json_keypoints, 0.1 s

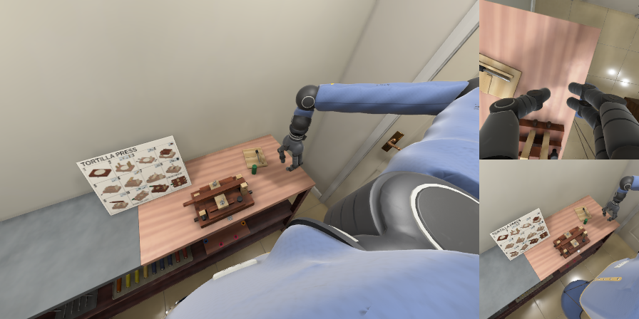R 467 -535 1047, -2 2 -100, -100 -5 2, 30, tips 0 -27 176, 15 26 178, -15 25 178. Base. Head -30 49. Camera 120 -50 1702, 57 -32 -75, -50 -87 0
{"arm": {"points": [469.5, -537.5, 1166.6, 492.3, -533.9, 1046.1, 442.0, -536.6, 1047.1], "thumb": [0.0, -27.2, 176.4], "index": [15.2, 25.9, 177.7], "middle": [-15.2, 25.5, 178.3]}, "base": [0.0, 0.0, 0.000], "head": [-0.521, 0.850]}

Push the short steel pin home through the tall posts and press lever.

{"arm": {"points": [508.6, -538.6, 1150.8, 529.8, -529.1, 1030.6, 484.1, -543.5, 1031.0], "thumb": [0.0, -26.2, 176.4], "index": [15.2, 25.9, 178.7], "middle": [-15.2, 24.5, 178.2]}, "base": [0.1, 0.0, 0.000]}
